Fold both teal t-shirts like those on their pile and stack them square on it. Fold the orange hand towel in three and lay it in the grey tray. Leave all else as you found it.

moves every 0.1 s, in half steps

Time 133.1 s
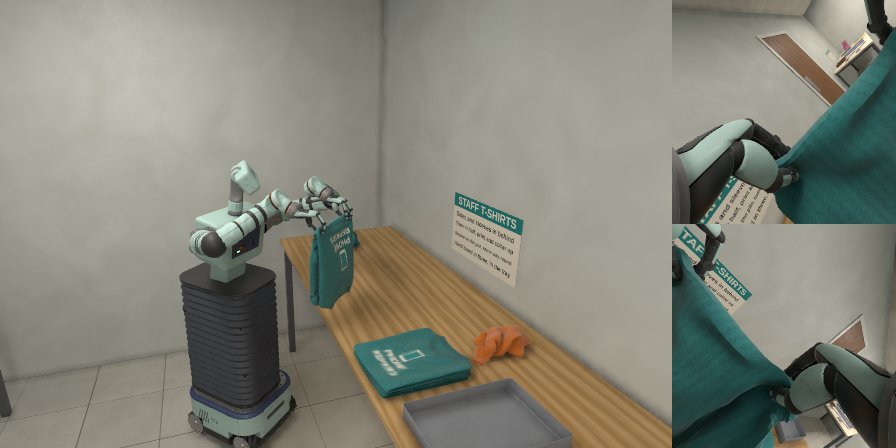C518 R487641649544589486584454473002t515534603i514549605m503548604e394641617 L512641692539588474426547549004t512471604i519456606m503454606e495644780

B516449530
B517446532
B518443534
B519441536
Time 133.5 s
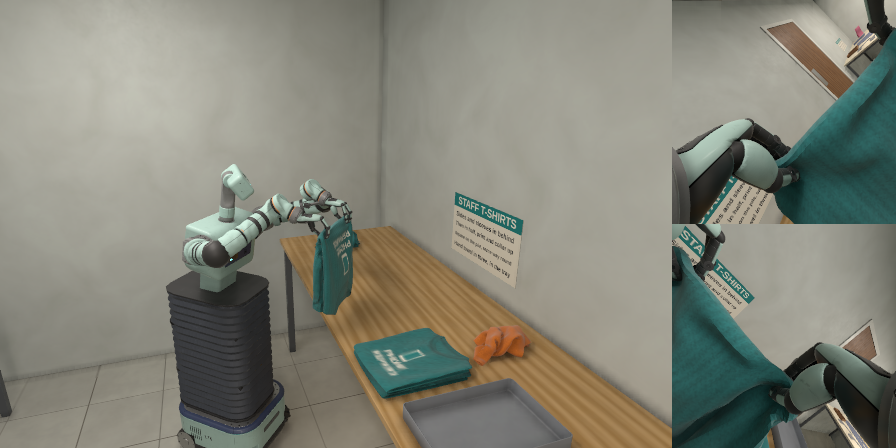C518 R491641634546589491587454483002t515534603i514549605m503548604e401640595 L511641680542588479421547540004t512471604i519456606m503454606e486644767

B520439537
B521437538
Rt500518492 B521435539
B521433540
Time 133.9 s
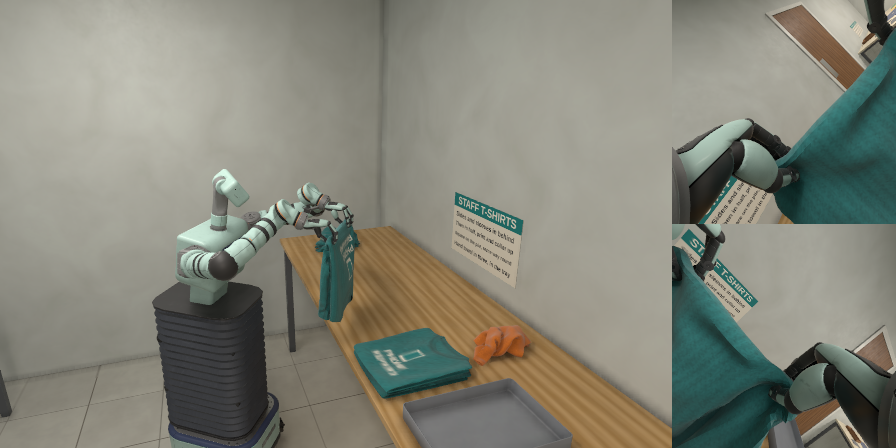C518 R498641619546589497588454493001t516534603i514549605m503548604e413641570 L513641667544588484417547530004t511471604i519456606m503454606e477644751

B522432540
B523432541
Ri502483493m501494497 B523431541
B523431541
